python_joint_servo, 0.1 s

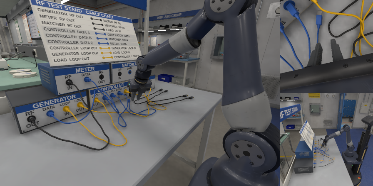R joints 6 25 91 -9 39 21, 563 -76 49, 41 -14 -90, -36 -93 -2, 24. Torso joints 377. Base. Camera 87 426 319, 63 -71 -33, -74 -67 2
arm.servo_j([0.109, 0.431, 1.596, -0.153, 0.678, 0.365])
arm.gripper.move(0.024)
torso.move(0.377)
base.move(0.000, 0.000, 0.000)

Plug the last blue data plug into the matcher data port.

arm.servo_j([0.135, 0.457, 1.581, -0.108, 0.581, 0.367])
arm.gripper.move(0.025)
